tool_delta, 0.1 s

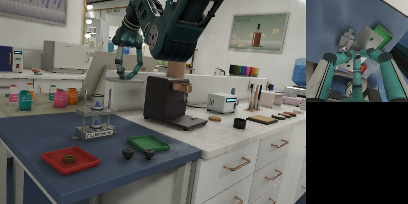R -88 65 823, 0 100 0, 63 0 -78, 10, tips 0 -11 151, 13 8 152, -12 7 151. Camera 1160, 2 18 98, 99 -11 0

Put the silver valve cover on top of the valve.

R451484506500500487498t500517489i474485482m526486482
